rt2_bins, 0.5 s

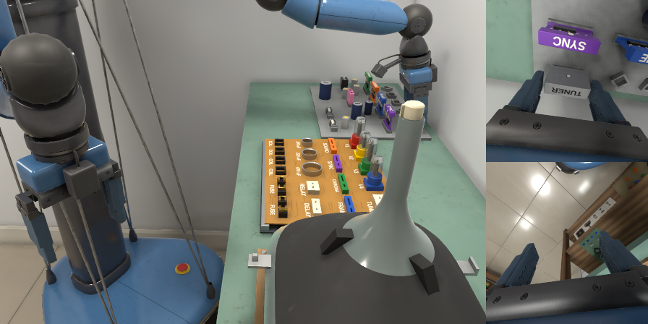R 357 -301 862, 0 0 -100, 14 99 0, 94. L 614 482 799, 17 10 -98, -49 87 0, 70. Base. Camera 782 -547 1221, -48 72 -51, 84 55 -2

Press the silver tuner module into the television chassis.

0 128 128 128 128 128 128 0 129 128 129 128 128 128 122 128 128 128
